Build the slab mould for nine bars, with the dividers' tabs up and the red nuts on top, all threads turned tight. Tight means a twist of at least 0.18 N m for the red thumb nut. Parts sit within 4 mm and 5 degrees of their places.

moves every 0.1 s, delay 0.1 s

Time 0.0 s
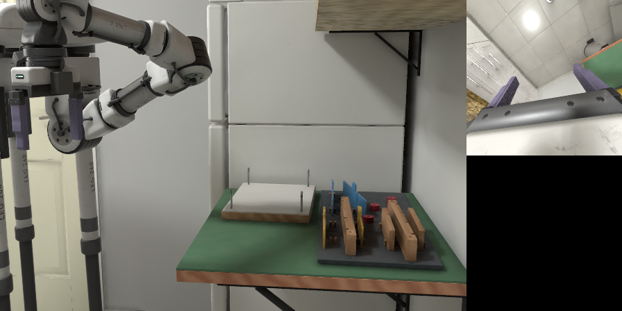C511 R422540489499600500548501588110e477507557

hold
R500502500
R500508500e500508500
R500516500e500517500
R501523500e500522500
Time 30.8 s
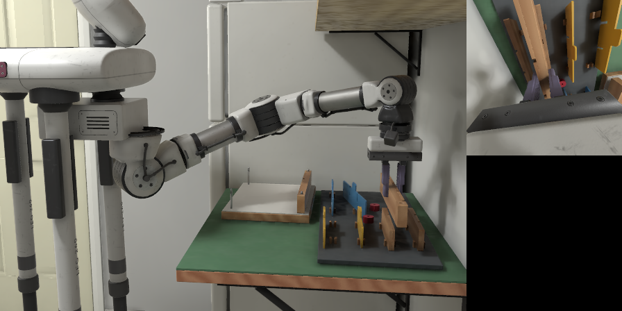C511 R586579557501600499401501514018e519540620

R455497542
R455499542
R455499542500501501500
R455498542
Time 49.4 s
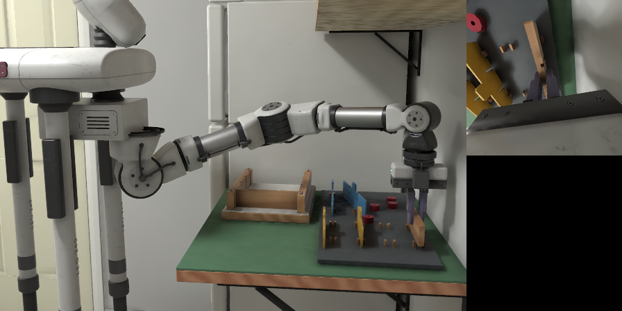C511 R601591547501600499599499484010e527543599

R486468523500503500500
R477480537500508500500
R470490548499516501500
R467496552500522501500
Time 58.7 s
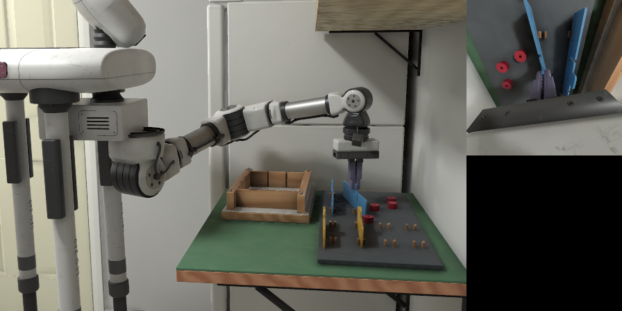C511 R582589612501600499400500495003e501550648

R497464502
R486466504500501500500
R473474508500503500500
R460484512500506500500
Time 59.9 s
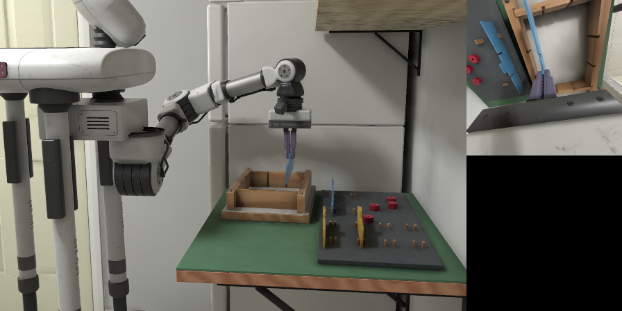C511 R539573625501600499402501518003e462543666

Re495498500
hold
hold
R500502500
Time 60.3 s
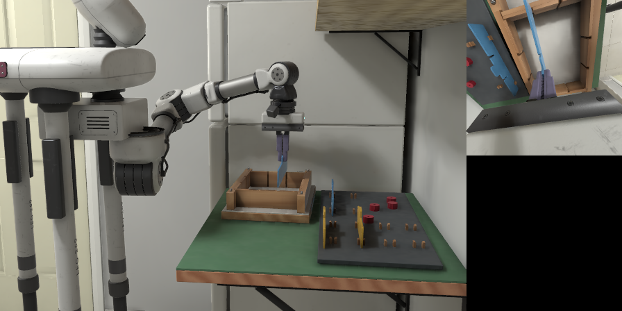C511 R535575626500600500402500519003e458542666

R500504500
R500505500
R500506500
R500506500
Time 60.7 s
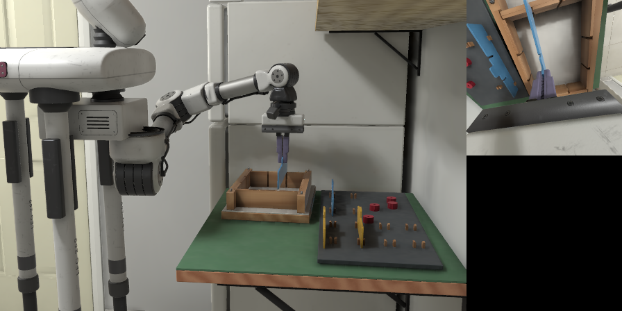C511 R535576626500600500402500519003e458543667

R500506500
R500504500
hold
hold
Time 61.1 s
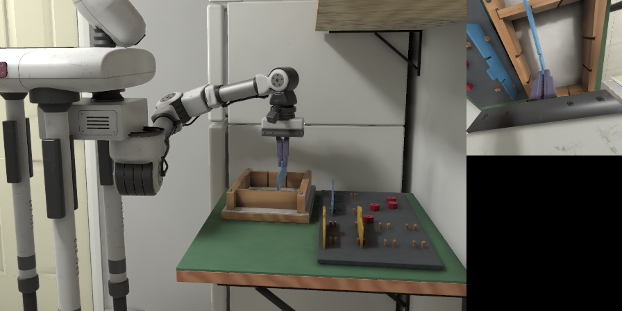C511 R535578626500600500402500519003e458544667

R500507500
R501515500
R500519500
R500519500
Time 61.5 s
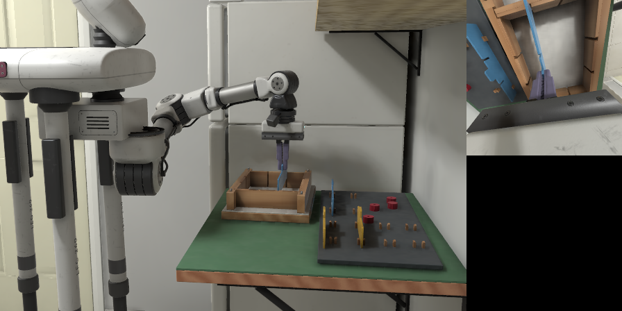C511 R535583626500600500402500519003e458547668

R500515500
R500509500
R500504500
hold
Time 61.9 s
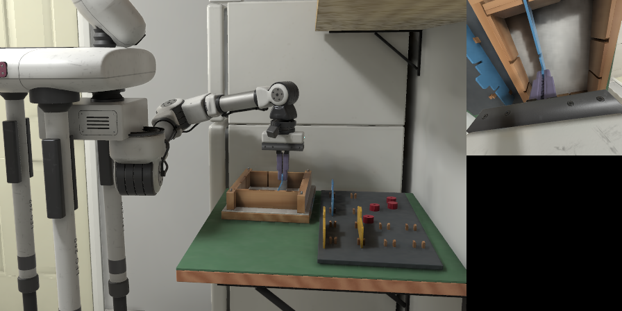C511 R535588626500600500402500519003e458549668

R500501500
hold
R500501500500500500515
hold
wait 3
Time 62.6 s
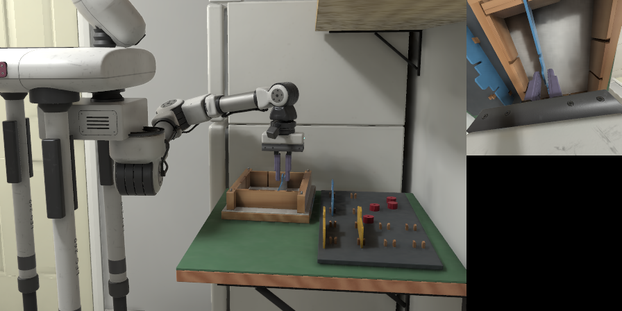C511 R535588626500600499402500519018e458549669

hold
hold
R500490500
R502480500
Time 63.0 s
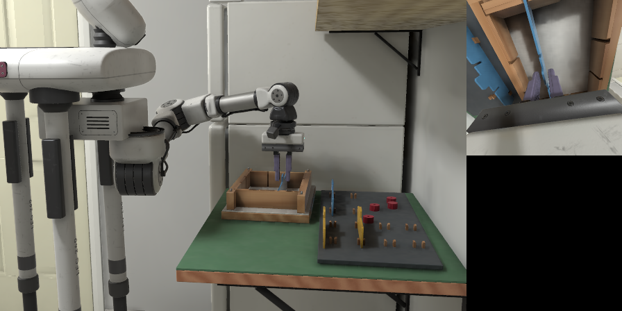C511 R535588626500600499402500519018e458548668

R513478497
R527482493500500500504
R540492490500499500500
R548500488
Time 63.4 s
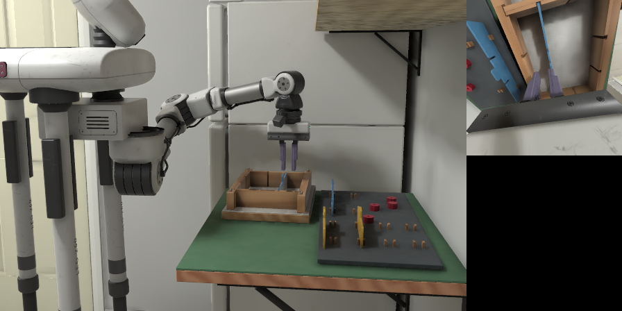C511 R543579624500600499402500519018e468544664

R550505487500499499500
R547508488500499499500
R536509490
R525509493
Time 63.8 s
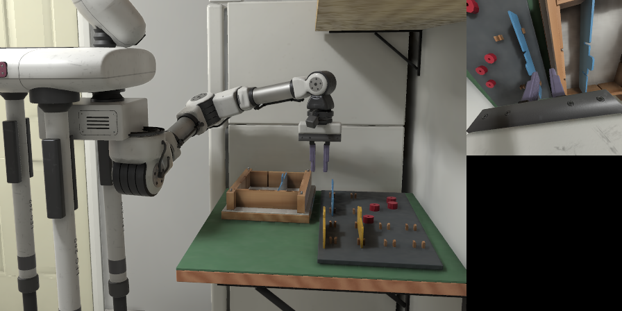C511 R564582618500600499401500517022e486544657

R513506497
hold
hold
R499500500500499500500
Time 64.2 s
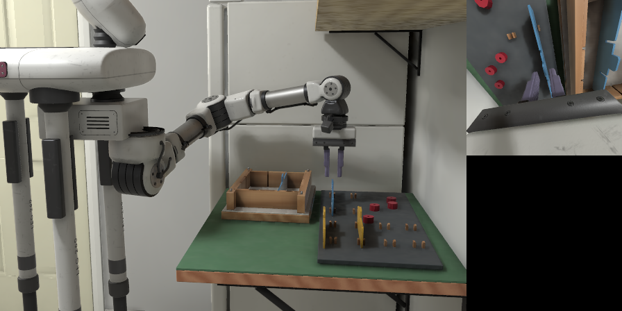C511 R568584617501600499401501517022e488545656

hold
hold
R500510500
R501518500
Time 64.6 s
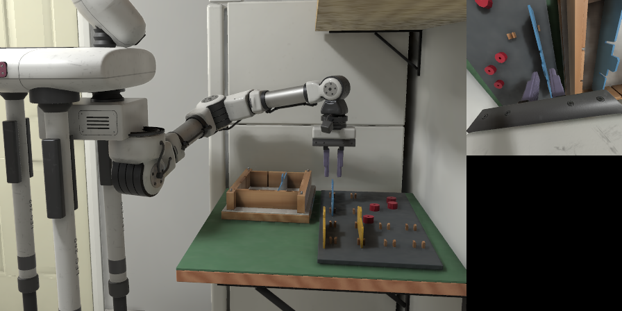C511 R568584617501600499401501516022e488546656

R501518500
R500513500500501500500
R500507500
hold
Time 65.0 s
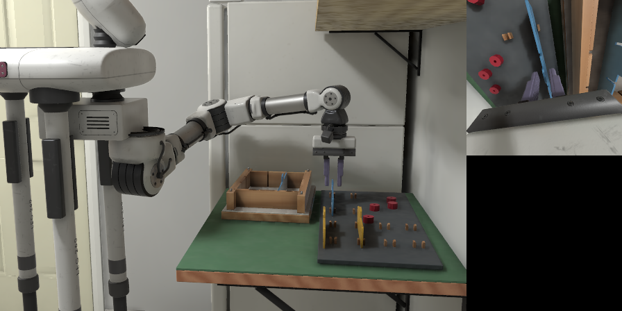C511 R568591617500600499401501517022e488549657

R500500500
R499500500500500500479
hold
hold
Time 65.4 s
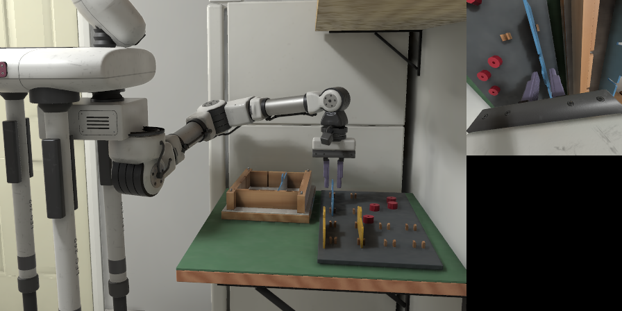C511 R568591617500600499401501517022e488549657

hold
hold
hold
hold
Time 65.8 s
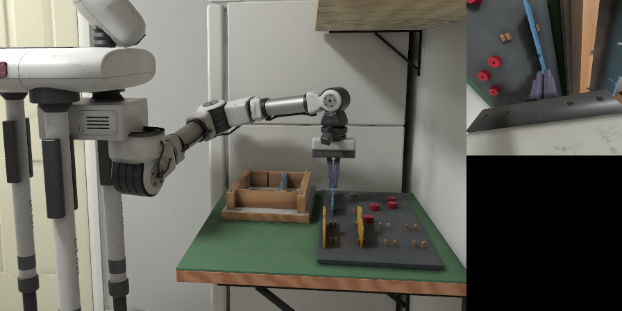C511 R568591617500600499401501517003e488549657

hold
R501493500
R500484501
R496474501
R490469502
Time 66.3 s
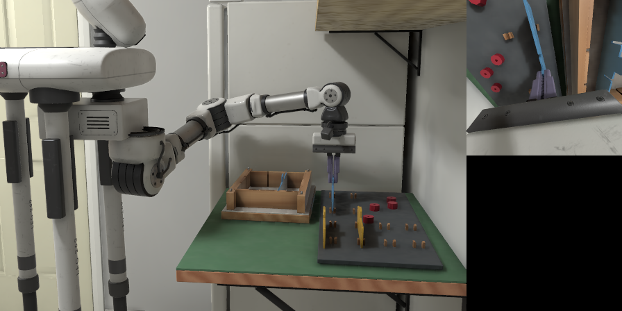C511 R568586617500600499401500517003e488547657

R478470506
R466476509
R455482511
R449485512500501500500
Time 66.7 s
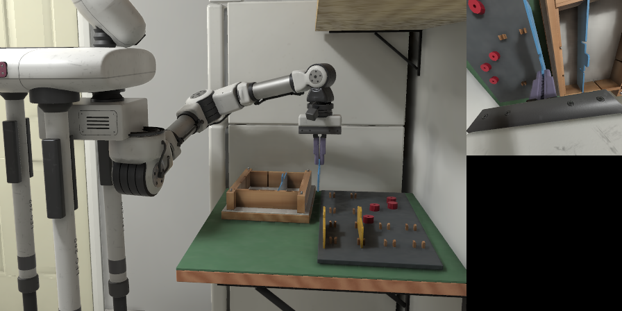C511 R554574621501600499401501517003e476541661

R446487513e451496514
R446489513500501501500e450498512
R448494512
R454501511
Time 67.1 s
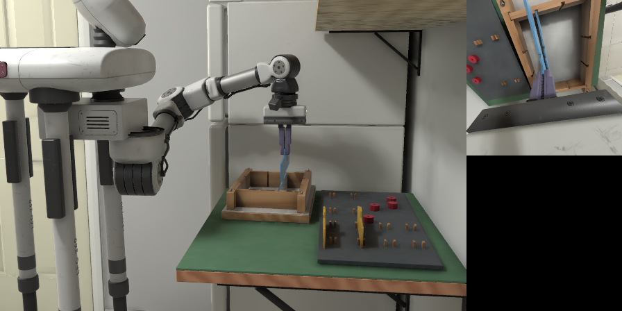C511 R531569626501600500402501518003e455541666

R468511508499501501500e464504504
R482517504e473496499
R493512501e486495498
R498504500
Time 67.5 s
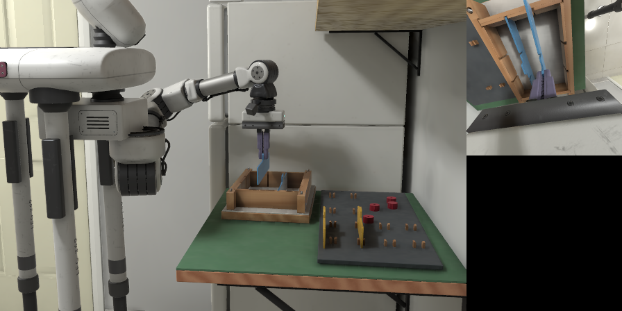C511 R522574628500600499402501519003e443541667

hold
hold
R500502500
R500504500
R500505500
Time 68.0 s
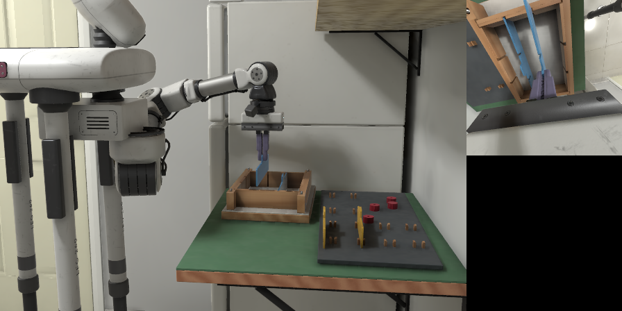C511 R522575628500600499402501519003e443541667

R500506500
R500507500
R500506500
R500504500
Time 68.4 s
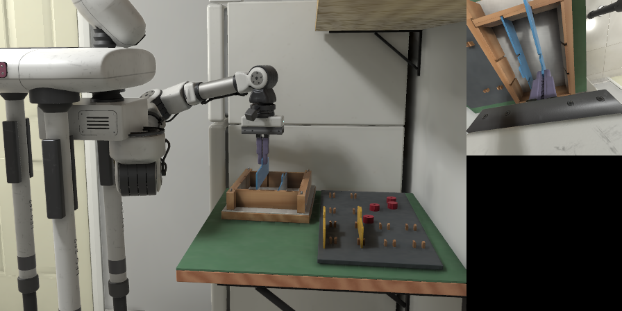C511 R522577628500600499402501519003e443542667

hold
hold
hold
R500507500
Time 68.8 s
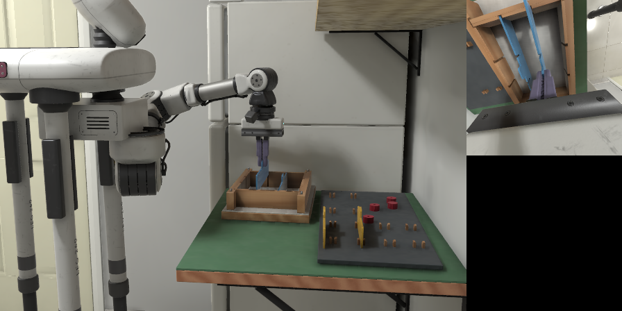C511 R522579628500600499402501519003e443543668

R500514500
R500519500
R500519500
R500515500
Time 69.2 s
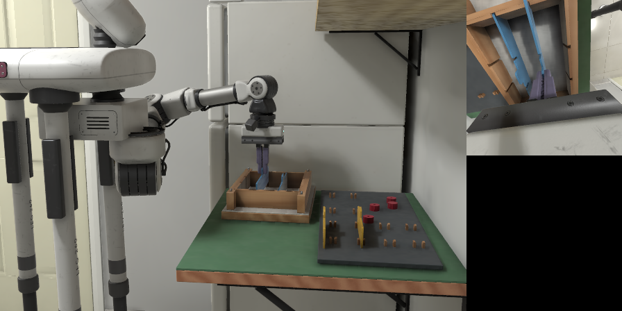C511 R522586629500600499402501519003e442546669

R500509500
R500504500
hold
hold
R500501500500500500515
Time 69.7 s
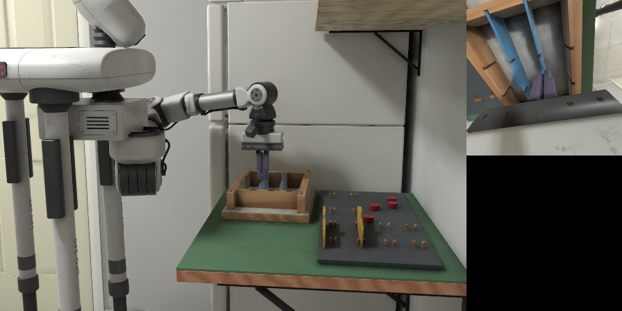C511 R522588629501600499402501519003e442548669

hold
hold
hold
hold
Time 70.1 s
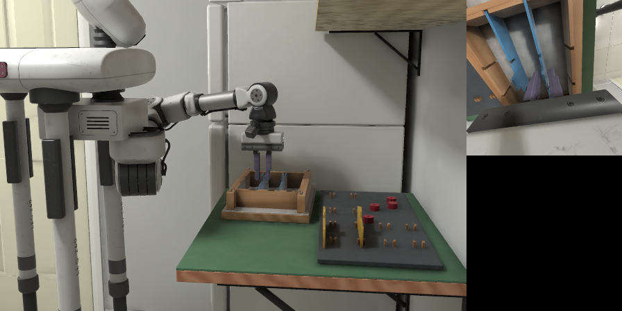C511 R522588629501600499402501519018e442548669

hold
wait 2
R500488499
R501477496
R507476483
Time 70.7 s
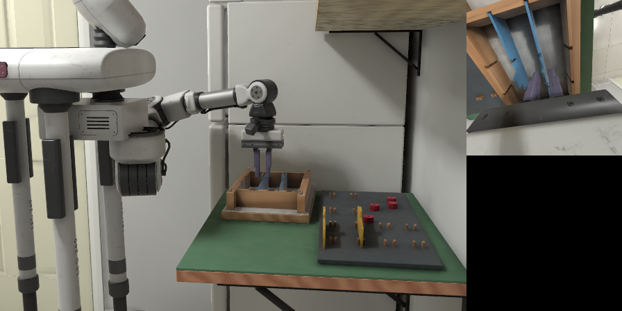C511 R522585628501600499402501519018e442547669

R514483467500499500504e527477491
R519492453
R522499445500499500500e550489489
R523502443e558498487
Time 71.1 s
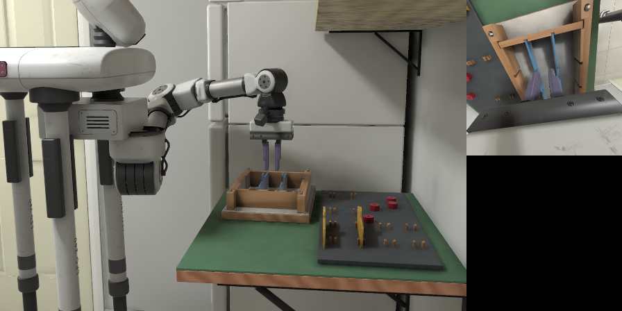C511 R529579609500600500402500518022e459537664

R523503442500499500500e556494482
R523503442e555494477
R523503443500499500500e558502474
R523503443e554501470
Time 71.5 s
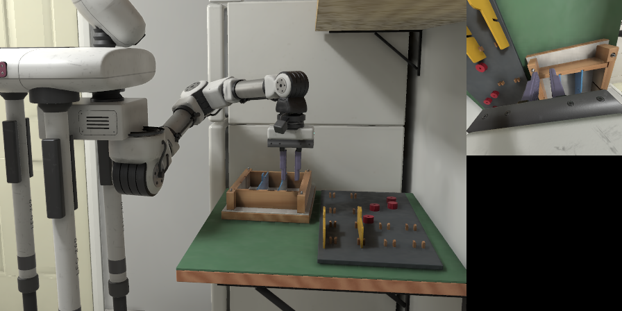C511 R539580584500600500401500516022e484536654

R522503443499499499500e552503466
R522503443499499499500e550508464
R522505446e544505461
R517507458500499500500e531501467
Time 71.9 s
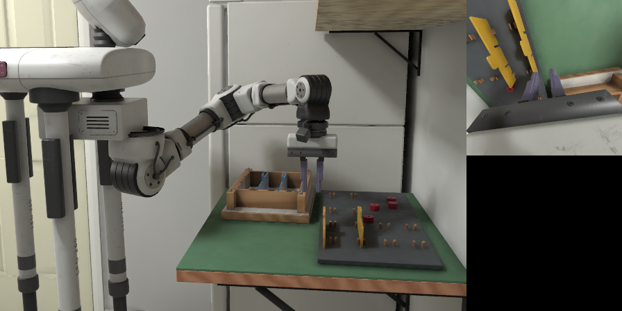C511 R549582559499600499401500515022e505538638

R511507471
R506505486
hold
hold
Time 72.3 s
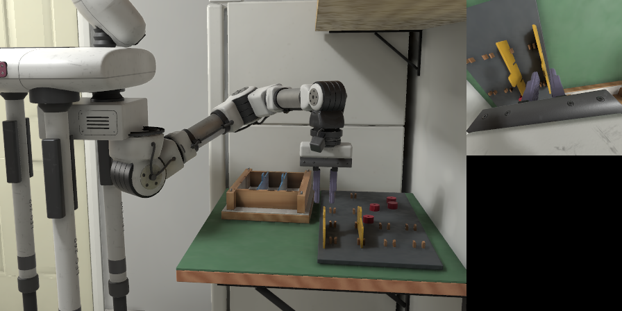C511 R552584552499600500401499514022e511538632

hold
R500509500
R501518500
R501518500
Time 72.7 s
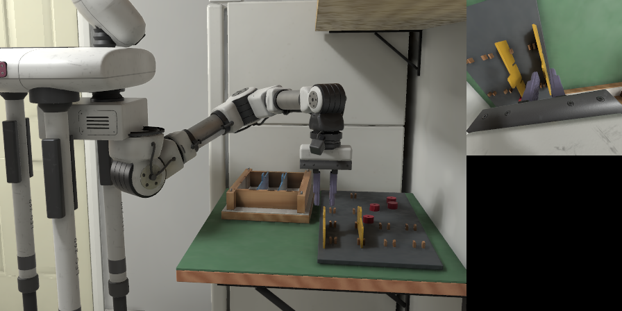C511 R552587552500600499401500514022e511540632

R500513500
R499507500
hold
hold
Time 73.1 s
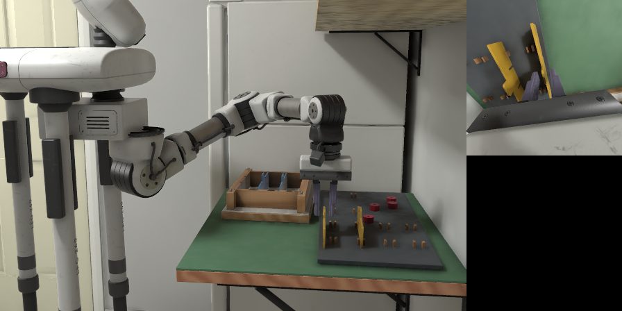C511 R552591552500600499401500514022e512541633

R500500500500501500479
hold
hold
hold
hold
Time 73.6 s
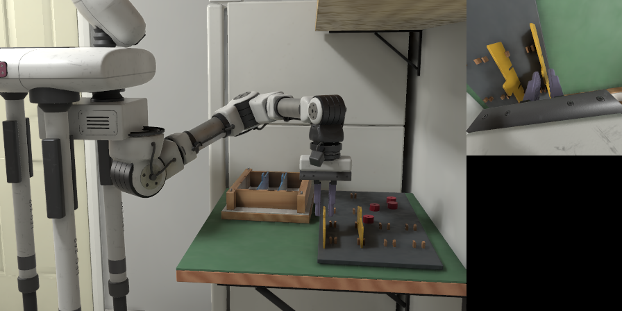C511 R552591552500600499401500515010e512541633

hold
hold
hold
R501492500
R501482500
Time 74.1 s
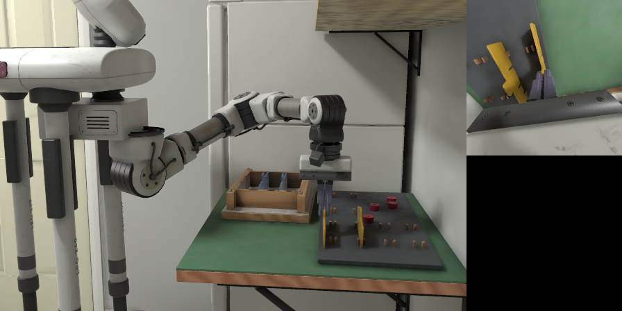C511 R552591552500600499401500515003e512541633

R499470502
R498462505500498499500
R493466518500493500500
R488476532500487500500
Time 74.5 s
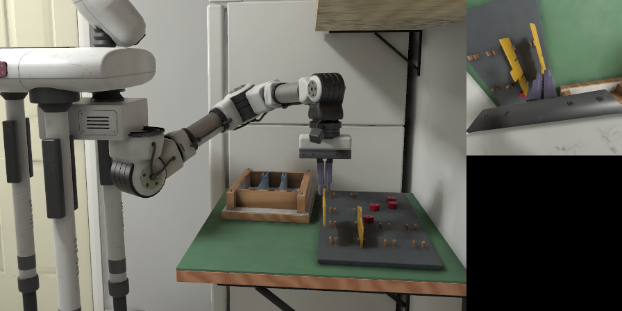C511 R550576555500600499401500511003e508535634

R484486543500476500500e469495530
R482493547500467501500e468505534
R481497549500463501500e462503533
R481498550500461500500e455496530
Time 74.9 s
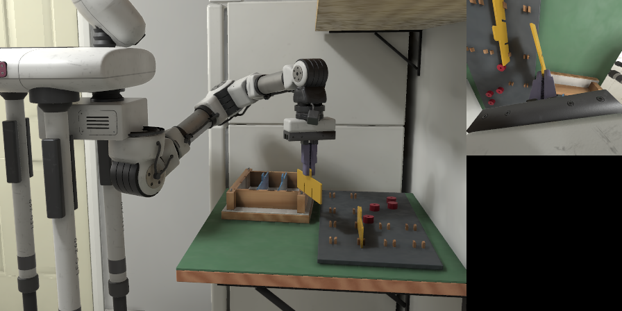C511 R544572572500600499403500474003e497534644

R480497550501461500500e452494526
R480497549501462501500e459506525
R481497549500462501500e459509523
R482498550500462500500e458509520
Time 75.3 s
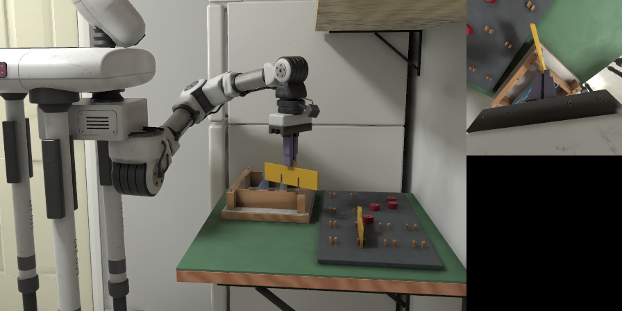C511 R536571594500600499434500425003e478535657

R481499549501465500500e456506516
R482502546501470500500
R486509535500481501500
R491513522500492501500
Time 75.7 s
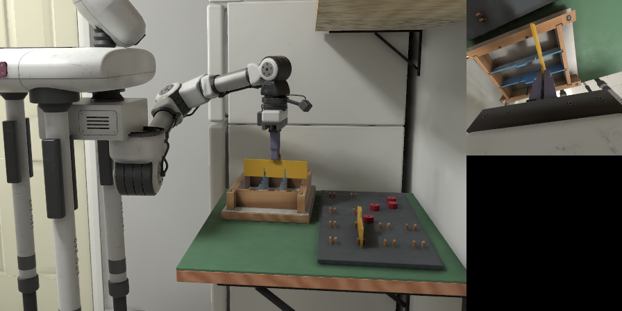C511 R527572616500600499479499402003e455539665

R497510510
R499503503
hold
R500500500
